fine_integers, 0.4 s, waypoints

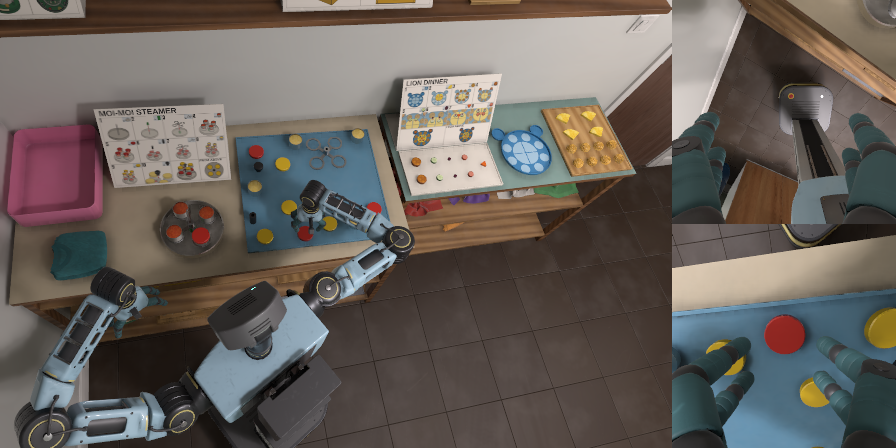R 333 -427 96, 0 0 -100, 59 80 0, 58, tips 19 -37 131, 19 37 132, -19 37 131, -19 -38 131. L 328 178 348, 0 0 -100, 0 -100 0, 112, tips 19 66 131, 19 -66 131, -19 -66 131, -19 66 131. Base. Camera -140 132 1607, 24 -38 -89, -65 -74 14
33340,-42656,9577,-9816,-29809,10,5814,1857,-3723,13146,1857,3711,13168,-1857,3673,13125,-1857,-3755,13142,32801,17829,34782,-31410,-7,36,11170,1857,6610,13104,1857,-6606,13105,-1857,-6606,13105,-1857,6614,13101,0,0,0

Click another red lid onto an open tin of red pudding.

33334,-42729,3734,-9819,-29818,10,5804,1857,-3720,13149,1857,3704,13174,-1857,3665,13132,-1857,-3747,13148,32783,17817,34793,-31415,-6,30,11170,1857,6610,13104,1857,-6606,13105,-1857,-6606,13105,-1857,6614,13101,0,13,-4
